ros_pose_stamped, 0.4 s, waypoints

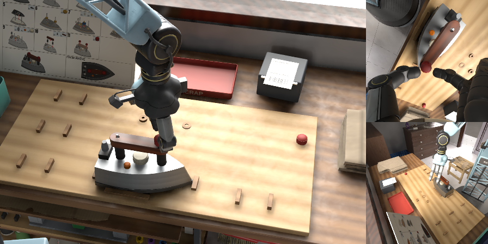R 484 -328 167, 2 0 -100, 97 23 2, 26, tips 0 -26 158, 30 121 160, 0 23 160, -30 122 159. Base. Camera -401 -324 1088, 71 -5 -71, -8 -100 -2
pose: {position: {x: 0.4841, y: -0.3284, z: 0.1672}, orientation: {x: 0.620, y: 0.785, z: 0.007, w: 0.008}}
gripper: {position: 0.0256}
thumb: {thumb_x: 0.0000, thumb_y: -0.0260, thumb_z: 0.1580}
index: {index_x: 0.0303, index_y: 0.1213, index_z: 0.1600}
middle: {middle_x: 0.0000, middle_y: 0.0229, middle_z: 0.1602}
ring: {ring_x: -0.0303, ring_y: 0.1225, ring_z: 0.1591}
base: {forward: 0.0000, left: 0.0000, turn_left: 0.000}

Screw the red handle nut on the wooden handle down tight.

pose: {position: {x: 0.4841, y: -0.3283, z: 0.1672}, orientation: {x: 0.620, y: 0.785, z: 0.007, w: 0.008}}
gripper: {position: 0.0149}
thumb: {thumb_x: 0.0000, thumb_y: -0.0197, thumb_z: 0.1583}
index: {index_x: 0.0303, index_y: 0.1243, index_z: 0.1572}
middle: {middle_x: 0.0000, middle_y: 0.0179, middle_z: 0.1602}
ring: {ring_x: -0.0303, ring_y: 0.1257, ring_z: 0.1560}
